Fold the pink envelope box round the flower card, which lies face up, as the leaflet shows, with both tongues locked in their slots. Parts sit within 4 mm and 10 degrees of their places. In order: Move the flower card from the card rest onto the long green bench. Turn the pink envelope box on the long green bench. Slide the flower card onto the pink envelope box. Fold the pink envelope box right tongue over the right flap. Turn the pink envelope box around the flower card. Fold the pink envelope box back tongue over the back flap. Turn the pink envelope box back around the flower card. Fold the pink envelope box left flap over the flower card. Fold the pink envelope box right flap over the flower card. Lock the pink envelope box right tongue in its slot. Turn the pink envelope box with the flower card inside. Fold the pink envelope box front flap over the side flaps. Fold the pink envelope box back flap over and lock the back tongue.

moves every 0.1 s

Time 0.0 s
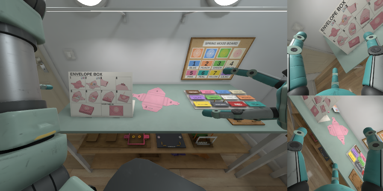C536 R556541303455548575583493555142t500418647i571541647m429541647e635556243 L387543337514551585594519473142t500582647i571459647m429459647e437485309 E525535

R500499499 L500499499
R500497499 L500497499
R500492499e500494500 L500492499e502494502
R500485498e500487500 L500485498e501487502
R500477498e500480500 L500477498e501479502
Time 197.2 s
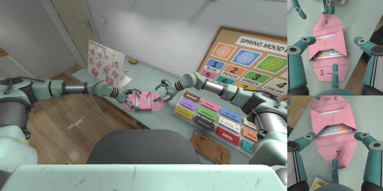C552 R526635352438577510553532579105t500440647i552530647m447530647e614579297 L485632341571570513530487406105t500560647i552470647m447470647e386566303 E500552

R478504497499500495500 L460507510486486498500
R478504497500500494500 L460507510487486497500
R479504497500500494500 L460507510486486497500
R480504497499500495500 L462506510487487497500
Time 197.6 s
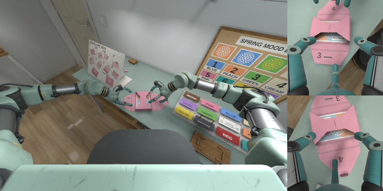C552 R518637352443582510555529578105t500440647i552530647m447530647e608579303 L470635346571569513546469416105t500560647i552470647m447470647e379568295 E500552

R486502498499500497500 L474504506491491498500
hold
hold
hold
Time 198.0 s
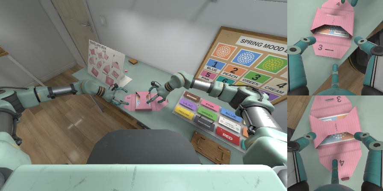C552 R516638351445583509556528578105t500440647i552530647m447530647e605579305 L465636347571569513550464421105t500560647i552470647m447470647e377569292 E500552

hold
hold
R501499499
R502499499
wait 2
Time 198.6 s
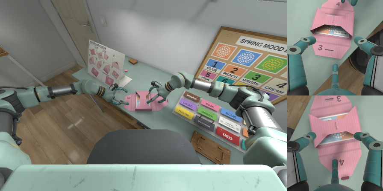C552 R516638352445583509556528578105t500440647i552530647m447530647e605579305 L465636347571569513550464421105t500560647i552470647m447470647e377569292 E500552

hold
R492507498499500493500 L505506499
R485516498498500487500 L510512499500501501500
R482519500498500484500 L512513499
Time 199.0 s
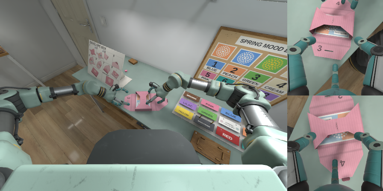C552 R514641351451587508557525578105t500440647i552530647m447530647e600579308 L467638347571569513550464421105t500560647i552470647m447470647e378570294 E500552

R487517501498501485500 L509509499
R493509500499501490500 L505505499
L503501498
hold
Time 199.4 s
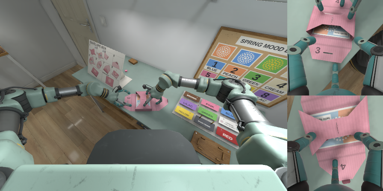C552 R511645352464593507561518577104t500440647i552530647m448530647e592577313 L469641347570570513549465421104t500560647i552470647m449470646e380571295 E500552

Lm499499500
hold
R500501499
Rm499500500 Lm498499500
L502499499
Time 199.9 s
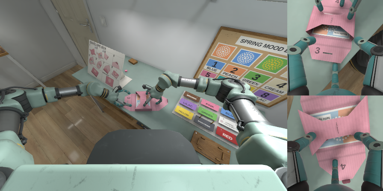C552 R511645352465593507561518577104t500440647i552530647m448530646e592577314 L469641347570570513549465421104t500560647i552470647m449470647e380571295 E500552

L505499499
L506499499
L506499499m498499500
L505499499
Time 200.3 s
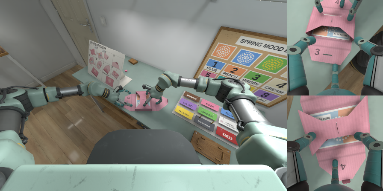C552 R511645352465593507561518577104t500440647i552530647m448530646e592577314 L471641347570570513549465421105t500560647i552470647m448470646e381571296 E500552

Lm498499500
L503499499
L502498499
L502497499m499499501
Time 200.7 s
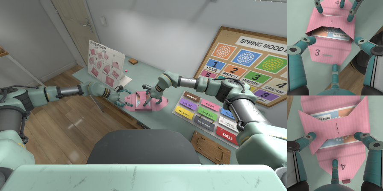C552 R511645352465593507561518577104t500440647i552530647m448530646e592577314 L471640347570570513550465421106t500560647i552470647m447469646e381571297 E500552

L502496499
L502495499m500500501
L502493499
L502490499m501502500
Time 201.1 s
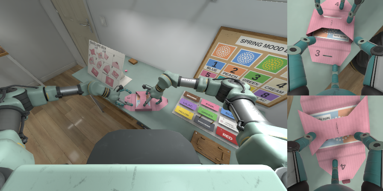C552 R511645352465593507561518577104t500440647i552530647m448530646e592577314 L472639347570570513549465421107t500560647i552470647m445468647e381571297 E500552

L503487499m502502500
L505483499m503503500e501490504
L508480499m504503500e502486506
L508481499e503489506
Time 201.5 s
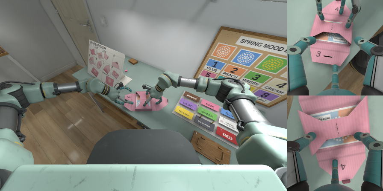C552 R511645352465593507561518577105t500440647i552530647m447530646e592577314 L473633347570570513550465421107t500560647i552470647m445468647e381567297 E500552

Lm505503500
Rm499500501 L504495499
Lm505503500
Lm505503500
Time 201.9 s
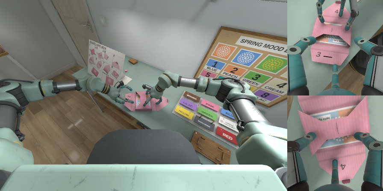C552 R511645352465593507561518577105t500440647i552530647m447530647e592576314 L474631347570570513550465421106t500560647i552470647m447469646e381565298 E500552

Rm500500501 L502499499
Lm504503501
L506494499m504503501
L513485499
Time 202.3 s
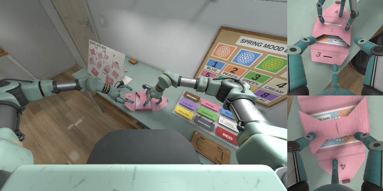C552 R511645352465593507561517577105t500440647i552530647m447530647e592576314 L474630347570570513550465421105t500560647i552470647m447469646e381564298 E500552

L521479499500500499500
R501501498 L528478500
L533481500
L535486499m504503501
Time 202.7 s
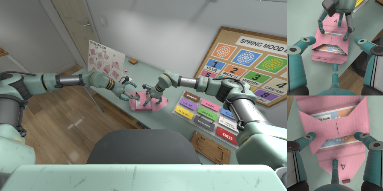C552 R511645352465593507561517577105t500440647i552530647m448530647e592576314 L484623348570570513550465421103t500560647i552470647m449472647e385560303 E500552

Rm500500499 L534492499
L530499499m501500501
R501500498501499505500 L526504497501501499500
R503496497502499512500 L523506494503503500500m499499500
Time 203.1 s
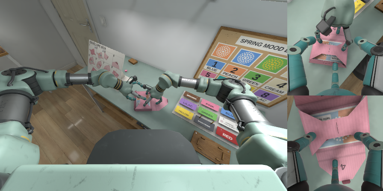C552 R511645352462592507560519577105t500440647i552530647m447530646e592577313 L494623347571570512549465420102t500560647i552470647m451472647e392560308 E500552

R506494497503500518500 L520508490507506501500m499499500
R508492496503500521500m500500501 L519510486511510502500m498499500e514502509
R508494497503500518500 L514510486511510502500m498499500
R505496498502500512500 L508505491507507501500m497499500
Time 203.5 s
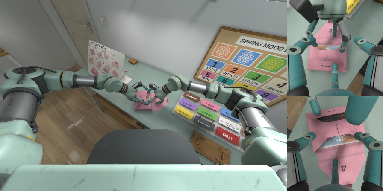C552 R513642351443582510555529578104t500440647i552530647m448530646e602582306 L500626343570570513540476411104t500560647i552470647m450470647e396560312 E500552

Lm497500499
L500500498
hold
Lm497500500
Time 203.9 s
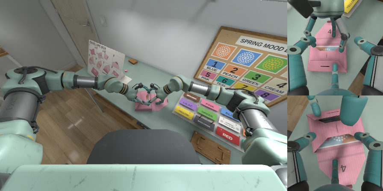C552 R513642351441580510555530578104t500440647i552530647m448530647e604583304 L500627343570570513539477411104t500560647i552470647m449470646e397561312 E500552

R501499498501500505500 L502502495503503500500
R504496497502500512500 L504508490508508501500
R508495496503500518500 L505514485512512502500
R510494497504500520500 L504515483514514502500
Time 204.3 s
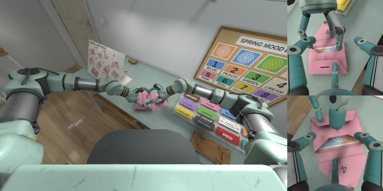C552 R514641351433573511551535579104t500440647i552530647m448530647e607587299 L501629340570570513531485406105t500560647i552470647m448470647e398562312 E500552

R511493498504500517500 L501513484514514502500
R511490499m498501500 L500510486513513502500
R518487500501500503500m499500500 L498507489512511502500m498501500
R529484501500500498500 L498505491510510502500
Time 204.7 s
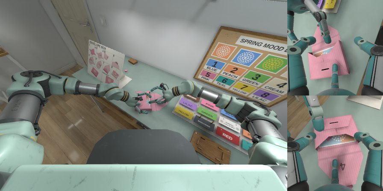C552 R520637351423563513546539580105t500440647i552530647m447530647e612590293 L501634336571570513513505401105t500560647i552470647m448470647e397564311 E500552

R540485503499500495500 L498503492510510502500
R545488507499500493500 L498502492509510502500m497501500
R545495508499500494500 L498503492509509501500
R543502506499500496500 L498503493509509501500
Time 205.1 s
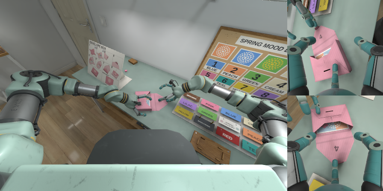C552 R536634354428568513548536580105t500440647i552530647m447530647e619583290 L500635333571570513501517401104t500560647i552470647m448470647e397564311 E500552

R533505503499500497500 L498502494507507501500m497500500
R518504501 L499501496504504501500
hold
Lm496500500
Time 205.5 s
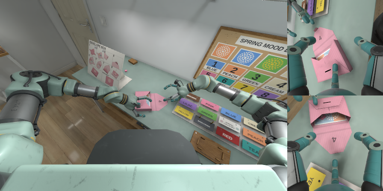C552 R543636354429570512549536579105t500440647i552530647m447530647e621582288 L500636332570570513495523403104t500560647i552470647m448470647e396564311 E500552

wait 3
Lm496499499
R498498499
hold
R498499499 Lm496499500
